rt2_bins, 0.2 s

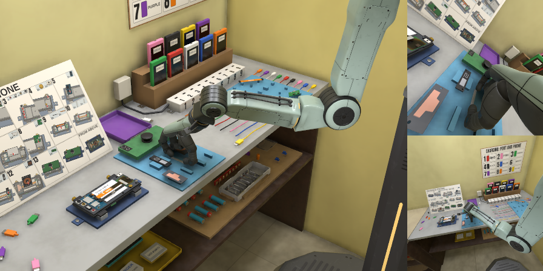R 497 245 6, -3 0 -100, 99 -12 -3, 27, tips 22 24 129, 23 85 131, 8 54 76, -13 51 68. Camera -282 1248 874, 48 -70 -52, -82 -57 1

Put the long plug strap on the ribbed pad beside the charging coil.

0 128 128 128 128 128 128 186 128 126 128 128 130 128 128 128 128 128 128 128
